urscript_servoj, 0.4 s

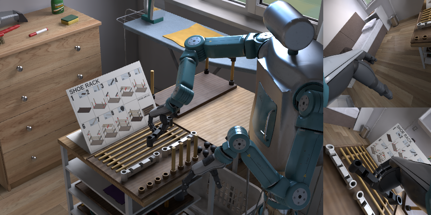R joints 83 34 -102 103 42 -89 114, 508 -189 139, 0 0 -100, 79 -61 0, 14, tips 15 32 124, 24 61 125, 6 61 126. L joints 22 28 3 127 28 -106 15, 444 311 234, 0 0 -100, -100 0 0, 96, tips 15 12 123, 21 -106 124, 4 -106 125. Torso joints 390. Base. Camera 811 1602 1362, -15 -84 -52, -98 17 0
servoj([1.4510, 0.5853, -1.7770, 1.7933, 0.7361, -1.5504, 1.9980]) # right
rq_move(217) # right
set_thumb([0.015, 0.032, 0.124]) # right
set_index([0.024, 0.061, 0.125]) # right
set_middle([0.006, 0.061, 0.126]) # right
servoj([0.3864, 0.4836, 0.0568, 2.2249, 0.4973, -1.8468, 0.2563]) # left
rq_move(0) # left
set_thumb([0.015, 0.012, 0.123]) # left
set_index([0.021, -0.106, 0.124]) # left
set_middle([0.004, -0.106, 0.125]) # left
set_torso([0.390])
set_base([0.000, 0.000, 0.0000])

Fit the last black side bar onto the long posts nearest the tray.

servoj([1.5900, 1.0972, -1.8514, 2.0786, 0.7159, -1.1917, 1.5130]) # right
rq_move(255) # right
set_thumb([0.017, 0.055, 0.116]) # right
set_index([0.022, 0.050, 0.122]) # right
set_middle([0.006, 0.049, 0.120]) # right
servoj([0.3897, 0.4844, 0.0562, 2.2266, 0.4974, -1.8515, 0.2574]) # left
set_torso([0.389])
